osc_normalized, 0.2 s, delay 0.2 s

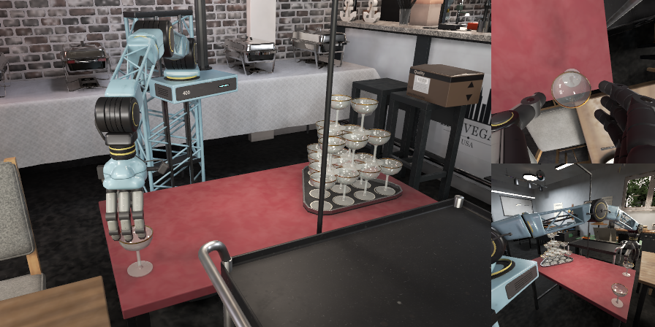R 760 -623 156, 0 0 -100, 82 -58 0, 102, tips 0 -63 176, 30 54 178, 0 63 178, -30 55 178. Base. Camera 1633 -997 689, -70 61 -39, 66 75 -1

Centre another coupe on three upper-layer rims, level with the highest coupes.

[-0.004, 0.018, -0.065, 0.000, 0.000, 0.000, -0.35, 0.000, 0.000, 0.000, 0.000, 0.000, 0.000, 0.000, 0.000, 0.000, 0.000, 0.000, 0.000, 0.000, 0.000, 0.000]
